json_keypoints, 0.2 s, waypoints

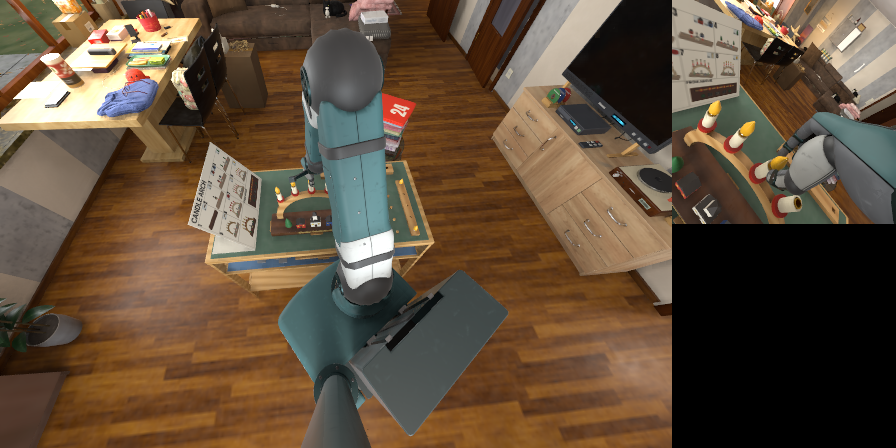R 498 -156 1045, 0 0 -100, 93 -37 0, 11, tips 15 28 124, 16 65 125, 6 44 75. Base. Camera -9 131 1709, 38 -31 -87, -63 -77 0
{"arm": {"points": [497.5, -155.7, 1164.9, 483.1, -150.0, 1044.8, 512.1, -161.4, 1044.9], "thumb": [15.3, 28.3, 124.2], "index": [15.7, 65.3, 124.9], "middle": [6.2, 43.6, 75.0]}, "base": [0.0, 0.0, 0.000]}

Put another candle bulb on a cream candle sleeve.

{"arm": {"points": [496.2, -154.6, 1179.9, 481.8, -149.4, 1059.6, 513.5, -161.9, 1060.1], "thumb": [15.4, 26.0, 124.7], "index": [15.7, 67.2, 125.9], "middle": [6.1, 44.3, 75.4]}}
